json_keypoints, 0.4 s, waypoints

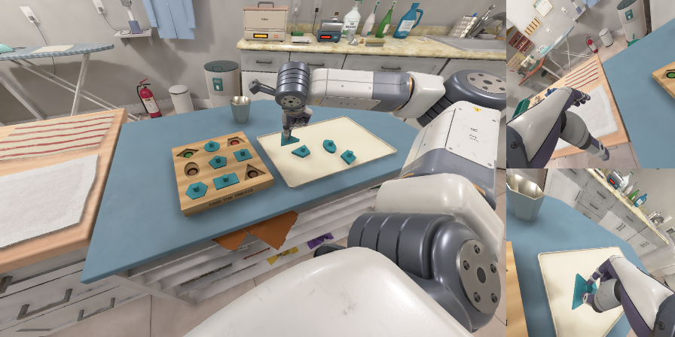R 458 -401 1055, 1 -1 -100, 50 -86 1, 5, tips 15 32 124, 16 59 125, 7 45 64, -10 42 57, -21 42 52. L 523 218 1253, 0 0 -100, -100 0 0, 96, tips 15 12 123, 21 -106 124, 4 -106 125, -13 -107 122, -28 -104 102. Base. Camera 117 -43 1392, 58 -37 -73, -53 -84 0
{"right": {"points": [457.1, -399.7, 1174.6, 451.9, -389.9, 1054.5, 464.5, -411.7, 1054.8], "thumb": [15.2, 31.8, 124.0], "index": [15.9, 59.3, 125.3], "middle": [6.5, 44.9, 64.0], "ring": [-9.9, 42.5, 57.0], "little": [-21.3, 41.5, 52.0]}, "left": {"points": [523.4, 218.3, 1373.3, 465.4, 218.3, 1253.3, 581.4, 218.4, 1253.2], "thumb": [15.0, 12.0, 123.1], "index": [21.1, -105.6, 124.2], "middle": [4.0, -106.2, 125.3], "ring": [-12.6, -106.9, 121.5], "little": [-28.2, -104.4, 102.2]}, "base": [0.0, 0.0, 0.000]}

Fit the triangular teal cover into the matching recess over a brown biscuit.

{"right": {"points": [439.4, -292.5, 1168.9, 434.8, -283.7, 1048.9, 444.0, -301.5, 1048.9], "thumb": [16.0, 38.4, 122.2], "index": [16.6, 53.9, 123.8], "middle": [6.4, 44.4, 64.2], "ring": [-10.2, 41.9, 57.2], "little": [-21.0, 41.1, 52.6]}, "left": {"points": [523.2, 217.8, 1372.9, 465.1, 217.6, 1252.9, 581.1, 217.7, 1252.9]}}
